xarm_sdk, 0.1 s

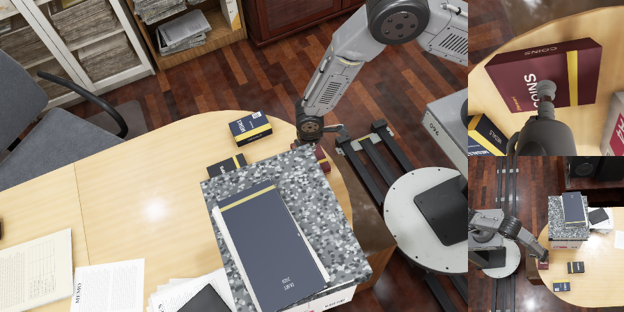R 463 -186 775, 1 0 -100, 0 100 0, 0. Camera 711 367 1811, -3 -53 -85, -93 34 -17
arm.set_servo_cartesian([462.8, -185.8, 774.6, 180.0, 0.3, -180.0])
arm.set_gripper_position(0)

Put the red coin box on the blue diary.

arm.set_servo_cartesian([464.3, -185.9, 791.3, 180.0, 0.3, -180.0])
